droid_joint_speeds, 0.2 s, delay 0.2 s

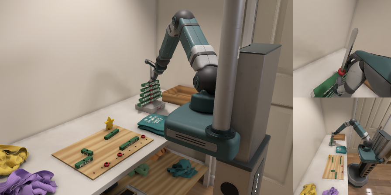R joints 38 46 89 -1 41, 633 -406 936, 44 16 -88, 34 -94 0, 24, tips 16 20 106, 16 74 107, 6 44 74. Torso joints 647. Base. Camera -283 837 1371, 57 -75 -33, -80 -61 0

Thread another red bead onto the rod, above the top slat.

[-0.01, -0.05, 0.01, 0.04, 0.01, 0.78, 0.000, -0.006, 0.015, 0.000, 0.009, 0.022, 0.000, 0.000, -0.009, 0.000, 0.000, 0.000, 0.00]
